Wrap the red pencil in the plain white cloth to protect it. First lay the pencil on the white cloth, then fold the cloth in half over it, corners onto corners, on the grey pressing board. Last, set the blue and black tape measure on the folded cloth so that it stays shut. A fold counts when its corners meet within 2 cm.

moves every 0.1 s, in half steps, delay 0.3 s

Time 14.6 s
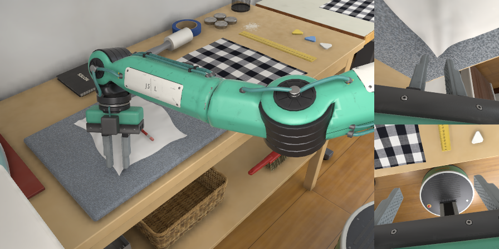C539 R592577498500600500573500568110e679531534 L457636381496593463599500489025e539579351

L507508501
L504508498
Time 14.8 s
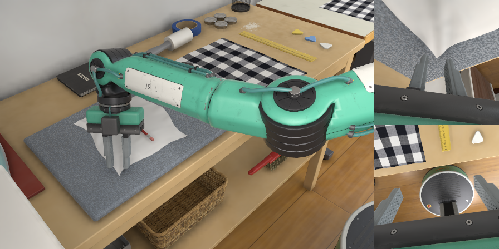C539 R592577498500600500573500568110e679531534 L457637382496593463599500489025e539580351

L502508499
L503508501
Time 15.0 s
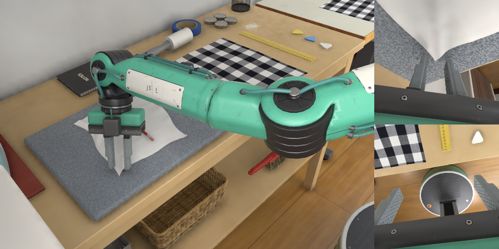C539 R592577498500600500573500568110e679531534 L458638382496593463599500489025e539580351

L504508500
L504496500
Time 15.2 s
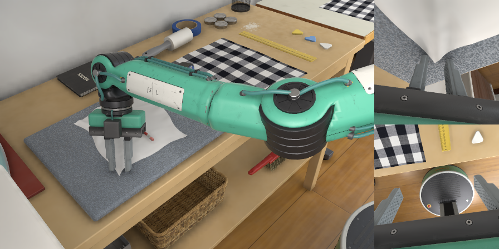C539 R592577498500600500573500568110e679531534 L458639382496593463599500489025e539581351

hold
hold
